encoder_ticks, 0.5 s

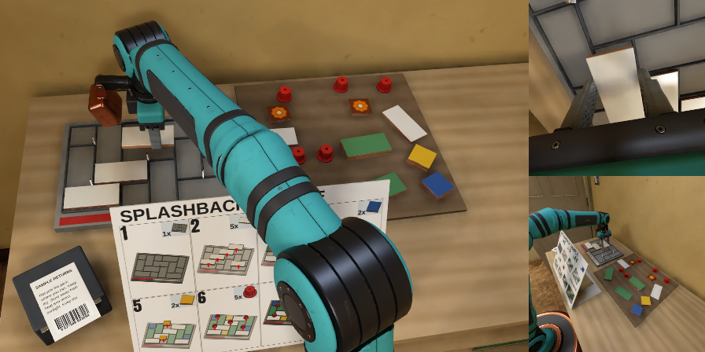R joints -13 18 86 0 74 -65, 823 176 77, 3 0 -100, -98 20 -3, 49. Base. Camera 111 231 884, 54 -24 -81, -32 -95 6
1900,2253,3023,2044,2890,1304,49,0,0,2048

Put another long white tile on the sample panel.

1895,2256,3030,2049,2879,1289,40,0,0,2048
